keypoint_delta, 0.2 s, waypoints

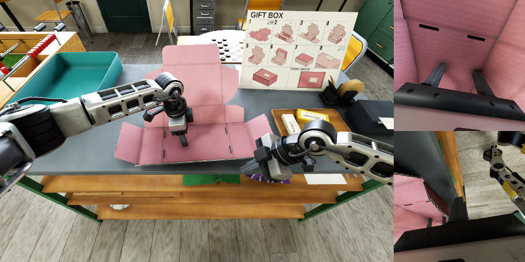R 142 470 228, -51 86 6, 2 8 -100, 0. L -43 491 373, 14 99 1, -5 0 100, 65. Base. Head 0 52. Camera 1347, 0 78 62, 100 0 0

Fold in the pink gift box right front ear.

R533502509486493480487490480 L499510498500501501499499492 B500500500
